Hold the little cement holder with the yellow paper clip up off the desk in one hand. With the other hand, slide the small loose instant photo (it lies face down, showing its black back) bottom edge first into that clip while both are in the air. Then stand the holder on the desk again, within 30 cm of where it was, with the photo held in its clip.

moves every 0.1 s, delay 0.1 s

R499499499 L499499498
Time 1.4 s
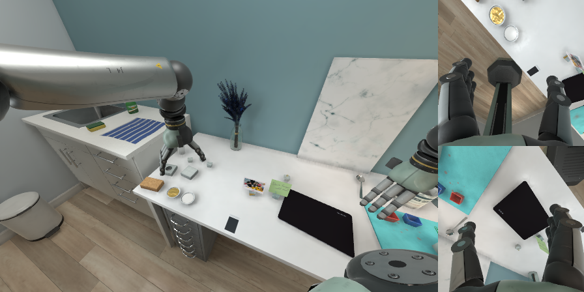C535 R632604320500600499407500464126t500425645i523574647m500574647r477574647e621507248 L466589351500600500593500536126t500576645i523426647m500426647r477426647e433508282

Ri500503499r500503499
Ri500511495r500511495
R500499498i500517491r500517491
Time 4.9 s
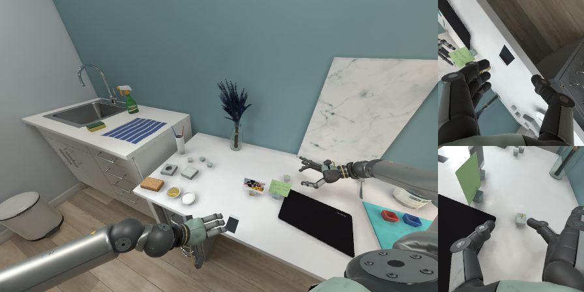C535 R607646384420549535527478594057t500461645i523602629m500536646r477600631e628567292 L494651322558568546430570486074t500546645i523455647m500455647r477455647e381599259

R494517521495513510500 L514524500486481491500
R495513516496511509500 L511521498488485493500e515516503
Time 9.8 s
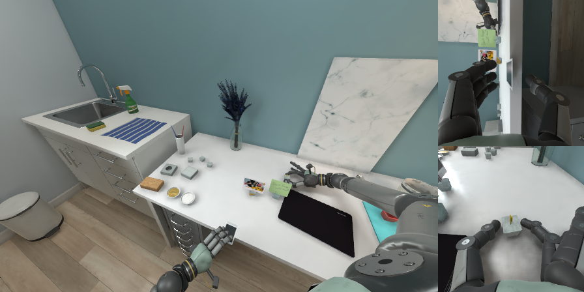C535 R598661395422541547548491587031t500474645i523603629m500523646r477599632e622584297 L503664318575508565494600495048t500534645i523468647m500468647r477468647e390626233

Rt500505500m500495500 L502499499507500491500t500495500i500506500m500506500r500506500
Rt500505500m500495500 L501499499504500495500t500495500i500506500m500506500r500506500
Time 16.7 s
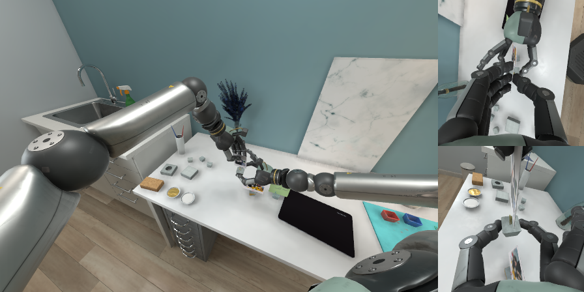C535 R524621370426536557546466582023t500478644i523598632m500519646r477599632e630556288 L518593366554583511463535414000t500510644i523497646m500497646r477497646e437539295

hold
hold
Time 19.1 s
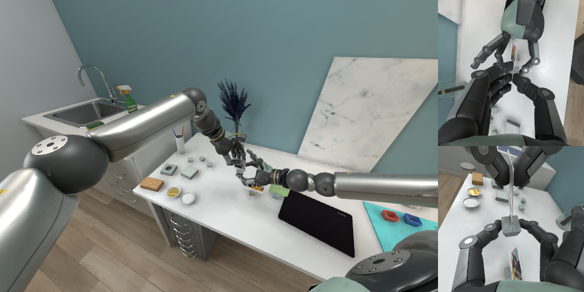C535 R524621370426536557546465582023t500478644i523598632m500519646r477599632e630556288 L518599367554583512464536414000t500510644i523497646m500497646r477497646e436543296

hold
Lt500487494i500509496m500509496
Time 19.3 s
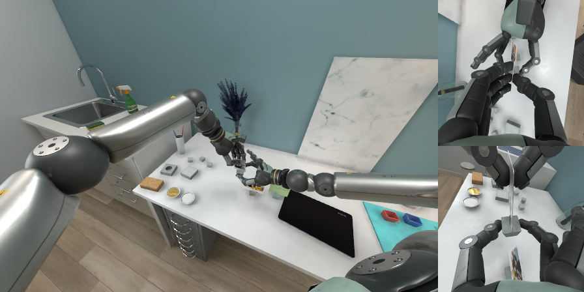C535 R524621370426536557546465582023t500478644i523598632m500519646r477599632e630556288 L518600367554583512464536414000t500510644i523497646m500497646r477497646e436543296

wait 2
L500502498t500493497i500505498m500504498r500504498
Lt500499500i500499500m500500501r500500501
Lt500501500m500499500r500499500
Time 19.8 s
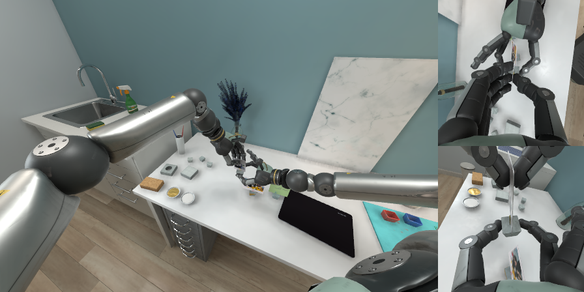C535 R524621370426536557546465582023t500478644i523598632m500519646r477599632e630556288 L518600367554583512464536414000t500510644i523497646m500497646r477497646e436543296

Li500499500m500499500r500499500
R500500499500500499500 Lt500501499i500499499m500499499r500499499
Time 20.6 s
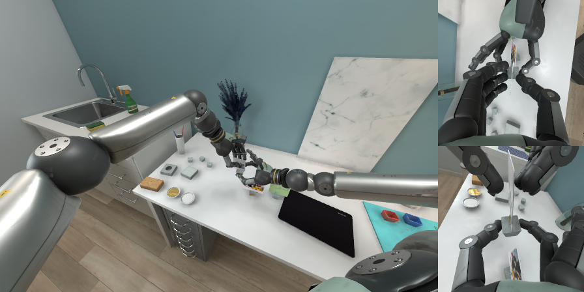C535 R524621370426536557545465582023t500478644i523598632m500519646r477599632e630556288 L518600367554583512464536414018t500520644i523484646m500484646r477484646e436544296

hold
hold
hold
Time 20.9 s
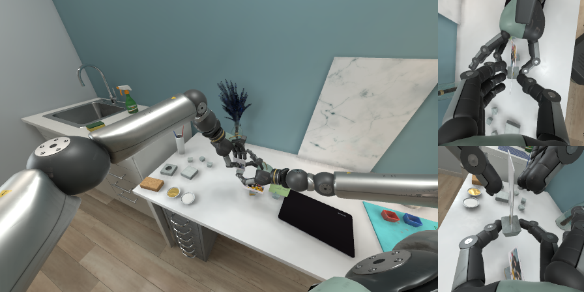C535 R524621370426536557545465582023t500478644i523598632m500519646r477599632e630556288 L518600367554583512464536414018t500519645i523483646m500483646r477483646e436544296

L498492497
R501499499 L497485495
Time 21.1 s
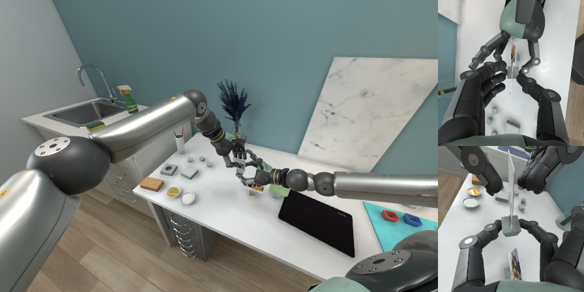C535 R524621370426537557545465582023t500478644i523598632m500519646r477599632e630556288 L518599367554583512464536414018t500519645i523483646m500483646r477483646e436543296

R504501500 L495478492
R509503503499500500500 L493475490
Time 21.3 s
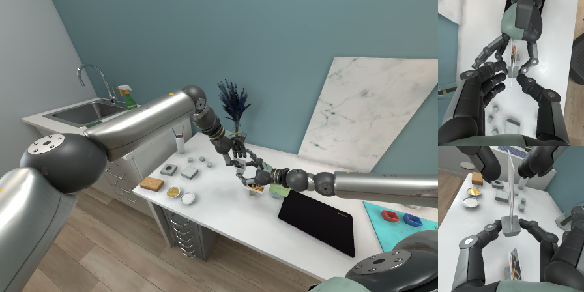C535 R525622370426537556545465582023t500478644i523598632m500519646r477599632e630555288 L517594365554583512464536414018t500519645i523483646m500483646r477483646e434541296

R517502506498500501500 L485475487
R524500508498500501500 L478480486
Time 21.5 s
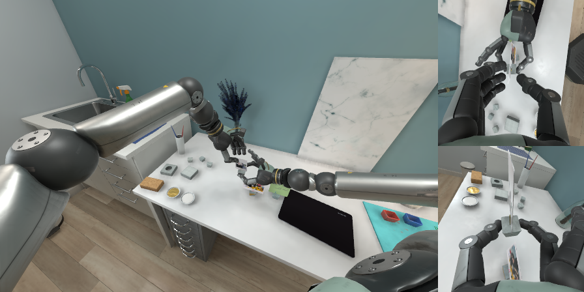C535 R528622372426537556546467582023t500478644i523598632m500519646r477599632e630554288 L515590363554583512464536414018t500519644i523483646m500483646r477483646e430539295

R533498511497500501500 L470486485
R540496513496499502500 L469492485
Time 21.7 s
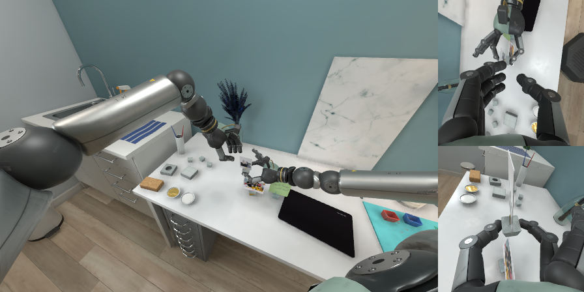C535 R535622374425537555546469583023t500478644i523598632m500519646r477599632e631550287 L509587360554583512464537414018t500519644i523483646m500483646r477483646e423538294

R545496515495499502500 L473497487
R544496515496500502500 L482499491e483499495
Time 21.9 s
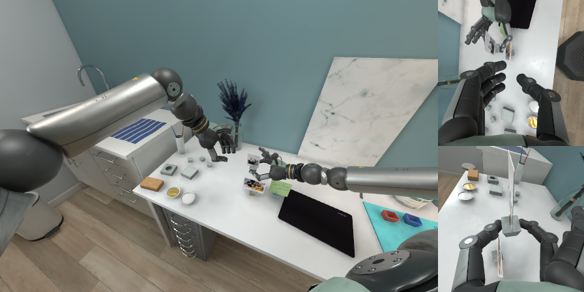C535 R545621377424538553546473585023t500478644i523598632m500519646r477599632e631546285 L503586358554583512464537414018t500519644i523483646m500483646r477483646e417539292

R545497515496500502500 L490499495
R545498515496500502500
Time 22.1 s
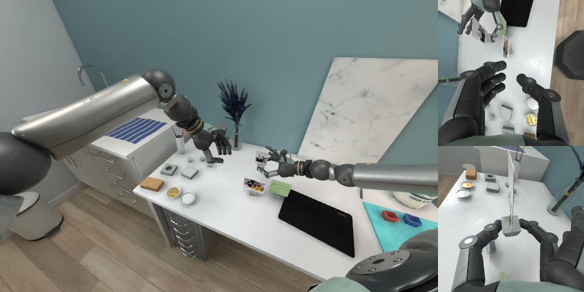C535 R555621381424538552546476585023t500478644i523598632m500519646r477599632e631544285 L500586357554583512464536414018t500519645i523483646m500483646r477483646e414538291

R544500514495500502500
R544500515496500502500
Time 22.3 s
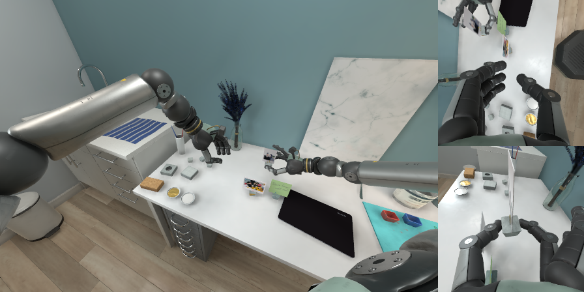C535 R565622384423539550546480586023t500478644i523598632m500519646r477599632e631545284 L500586357554583512464536414018t500519644i523483646m500483646r477483646e414538291

R543503515496499502500
R543508514496499501500
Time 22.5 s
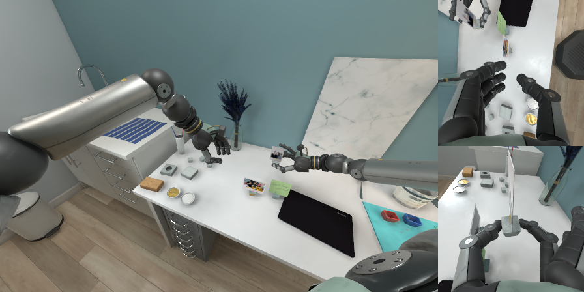C535 R574622387422539548546483587023t500478644i523598632m500519646r477599632e631547285 L500586357554583512464536414018t500519644i523483646m500483646r477483646e414538291

R542513514496500501500
R539519513496500502500
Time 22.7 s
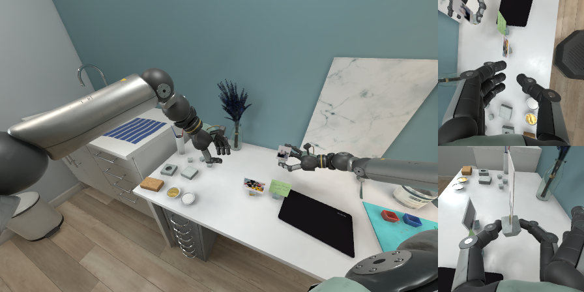C535 R586627391421540546546488588023t500478644i523598632m500519646r477599632e631552287 L500586357554583512464536414018t500519644i523483646m500483646r477483646e414538291

R532527511497500502500
R527534509498500501500
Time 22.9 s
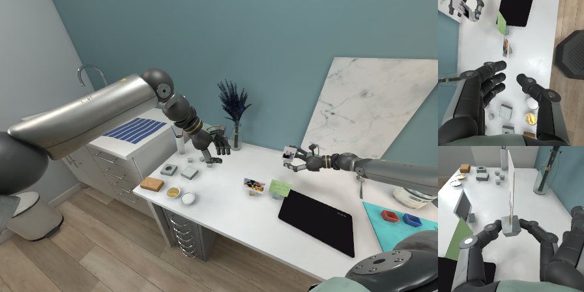C535 R593634393420540545545490589023t500478644i523598632m500519646r477599632e630560289 L500586357554583512464536414018t500519645i523483646m500483646r477483646e414538291

R518539506
R511542503499501500500
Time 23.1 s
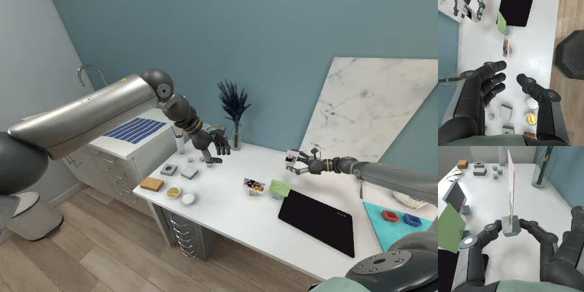C535 R596643395420540545545491589023t500478644i523598632m500519646r477599632e628569291 L500586357554583512464536414018t500519644i523483646m500483646r477483646e414538291

R505538500
R502532499
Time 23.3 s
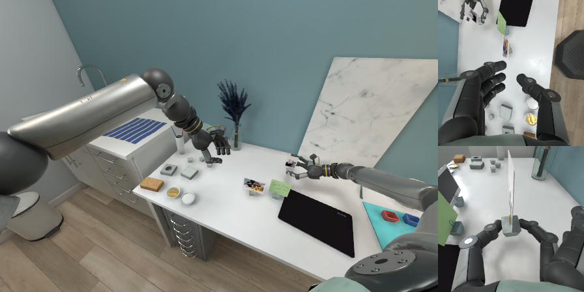C535 R597649395420540545546492589023t500478644i523598632m500519646r477599632e625576293 L500586357554583512464536414018t500519644i523483646m500483646r477483646e414538291

R501527499
R500521499
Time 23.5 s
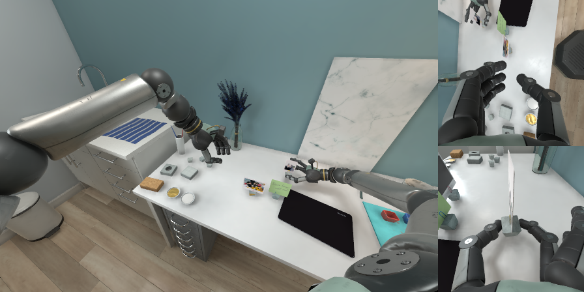C535 R597656395420540545546492589023t500478644i523598632m500519646r477599632e623581295 L500586357554583512464536414018t500519645i523483646m500483646r477483646e414538291

R499514499
R499509498
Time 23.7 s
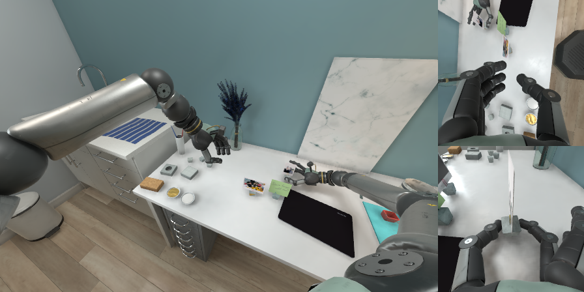C535 R597660395420541545546492589023t500478644i523598632m500519646r477599632e621584297 L500586357554583512464536414018t500519644i523483646m500483646r477483646e414538291

R500505498
R500504498
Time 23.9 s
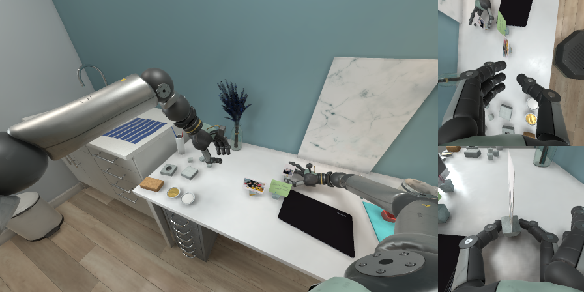C535 R598661395421541545546492588023t500478644i523598632m500519646r477599632e621585297 L500586357554583512464536414018t500519644i523483646m500483646r477483646e414538291

hold
R499500498
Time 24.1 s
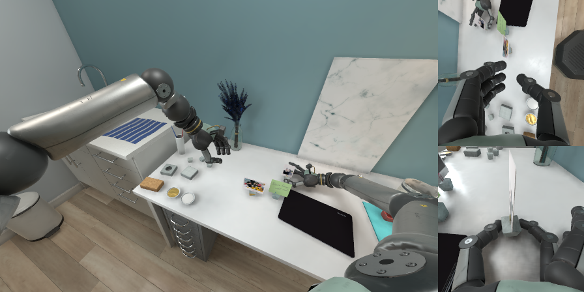C535 R598662395420541545546492588023t500478644i523598632m500519646r477599632e620586298 L500586357554583512464536414018t500519644i523483646m500483646r477483646e414538291

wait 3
Rt500512496i500501499m500483494r500503497
Rt500504499m500494499r500501499
Rt500499500i500499500m500500501r500499500
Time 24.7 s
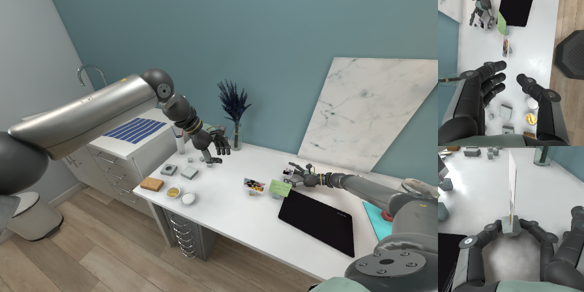C535 R598662395420541545546492588024t500478644i523599631m500519646r477600631e620586298 L500586357554583512464536414018t500519645i523483646m500483646r477483646e414538291

Ri500499501m500501500
Rt500499500r500499501
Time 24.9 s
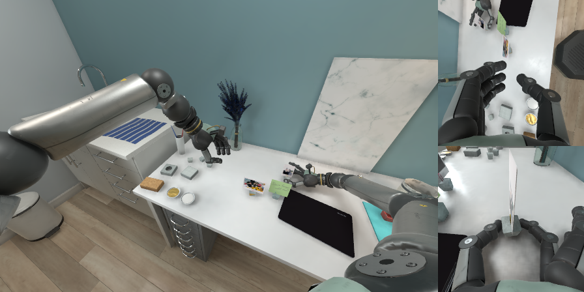C535 R598662395421541545546492588026t500477644i523598632m500521647r477599631e620586298 L500586357554583512464536414018t500519644i523483646m500483646r477483646e414538291

Rt500499500m500500499
Rt500497500m500502499
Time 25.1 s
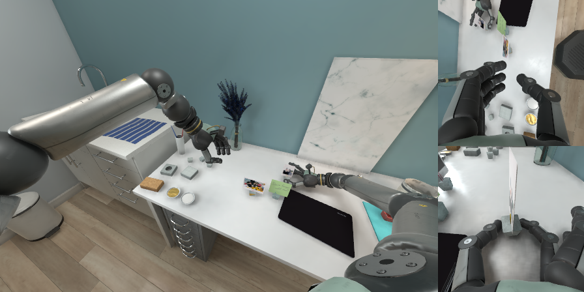C535 R597662395421541545546492588027t500476644i523598632m500521646r477599631e620586297 L500586357554583512464536414018t500519644i523483646m500483646r477483646e414538291

Rt500492500i500502499m500508500r500501500
Rt500489500i500503498m500512500r500502499
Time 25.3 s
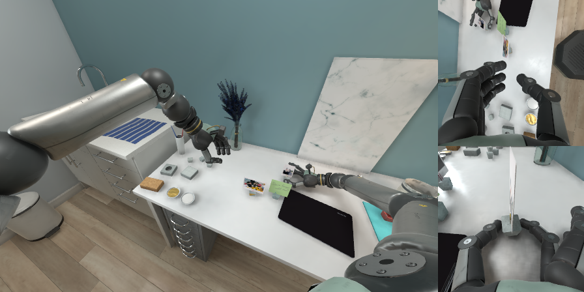C535 R597662395421541545546492588031t500474645i523598632m500523646r477600631e620586298 L500586357554583512464536414018t500519644i523483646m500483646r477483646e414538291

Rt500491500i500503498r500502498
Ri500502498m500506500
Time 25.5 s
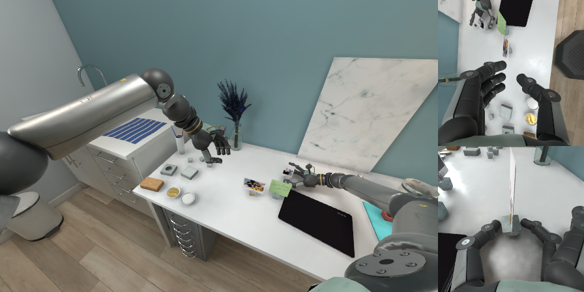C535 R597662395421541545546492588042t500469645i523600631m500529646r477601630e620586298 L500586357554583512464536414018t500519645i523483646m500483646r477483646e414538291

Ri500502499r500501499
R500498498r500504496
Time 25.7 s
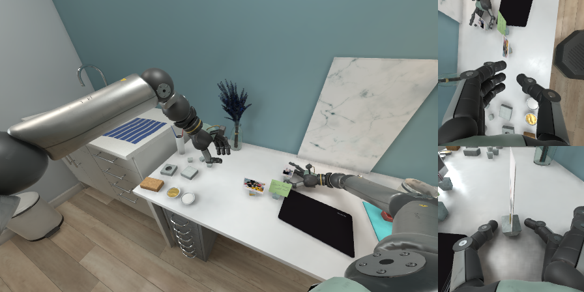C535 R597662395421541545546492588049t500466645i523601630m500533646r477599632e620586297 L500586357554583512464536414018t500519645i523483646m500483646r477483646e414538291

R503498496r500504496
R507496494r500504496
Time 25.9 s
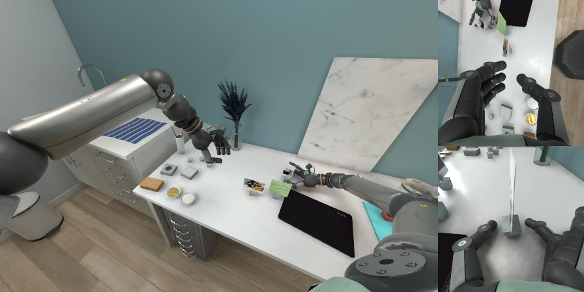C535 R598662395421541545546492588049t500466645i523603629m500533646r477600632e620586297 L500586357554583512464536414018t500519644i523483646m500483646r477483646e414538291

R514492489
R521488485
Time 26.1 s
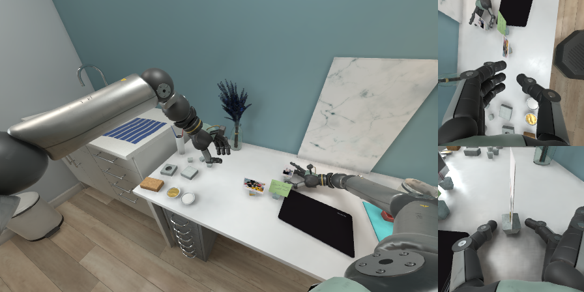C535 R601661393421541545546492588050t500465645i523603629m500533646r477599632e622585296 L500586357554583512464536414018t500519644i523483646m500483646r477483646e414538291

R522483483
R521480484
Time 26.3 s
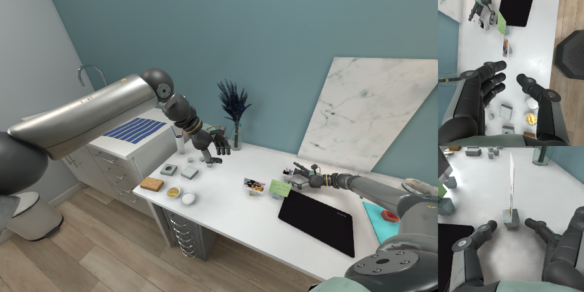C535 R605659391421541545546492588050t500465645i523603629m500533646r477599632e624582293 L500586357554583512464536414018t500519644i523483646m500483646r477483646e414538291

R519478485
R517477487
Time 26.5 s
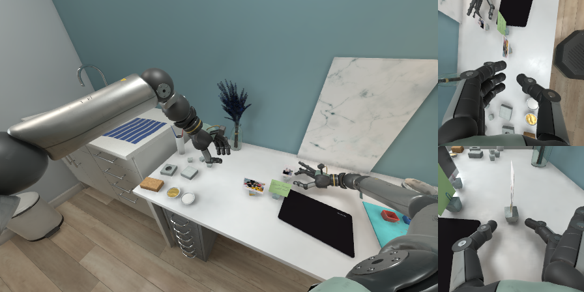C535 R611653387421541545546492588050t500465645i523603629m500533646r477599632e626579291 L500586357554583512464536414018t500519644i523483646m500483646r477483646e414538291

R513479489
R508484491500499500500
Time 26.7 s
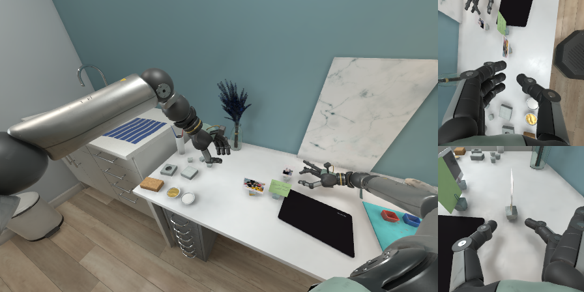C535 R615649385421541545546492588050t500465645i523603629m500533646r477599632e628576289 L500586357554583512464536414018t500519644i523483646m500483646r477483646e414538291

R503491494
hold
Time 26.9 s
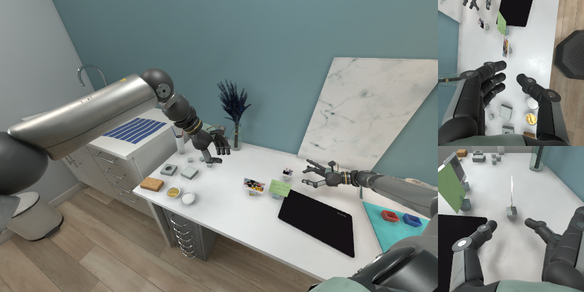C535 R616647384421541545546492589050t500465645i523603629m500533646r477599632e628575288 L500586357554583512464536414018t500519644i523483646m500483646r477483646e414538291

hold
hold
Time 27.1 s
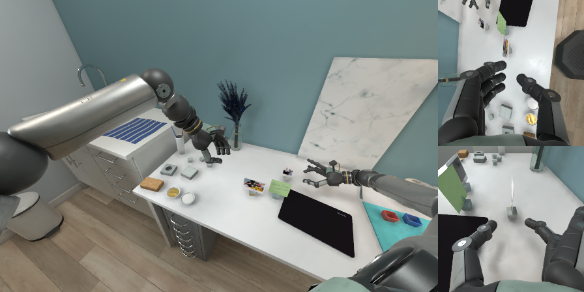C535 R616647384421541545546492589050t500465645i523603629m500533646r477599632e628575288 L500586357554583512464536414018t500519644i523483646m500483646r477483646e414538291

hold
hold
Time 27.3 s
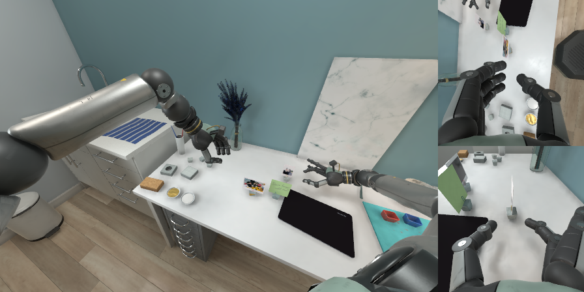C535 R616647384420541545546492589050t500465645i523603629m500533646r477599632e628575288 L500586357554583512464536414018t500519644i523483646m500483646r477483646e414538291

hold
hold
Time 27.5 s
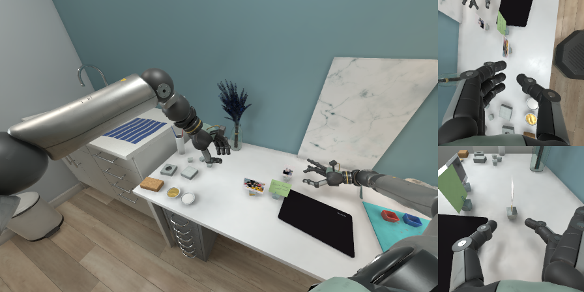C535 R616647384420541545546492589050t500465645i523603629m500533646r477599632e628575288 L500586357554583512464536414018t500519644i523483646m500483646r477483646e414538291

hold
hold
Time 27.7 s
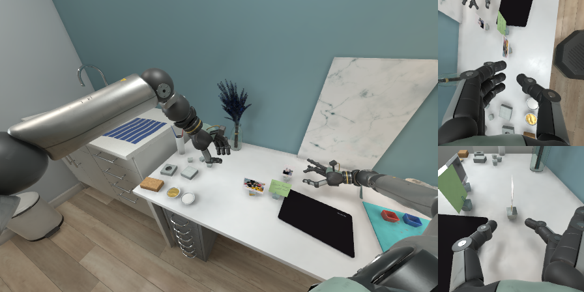C535 R616647384420541545546492589050t500465645i523603629m500533646r477599632e628575288 L500586357554583512464536414018t500519645i523483646m500483646r477483646e414538291

done
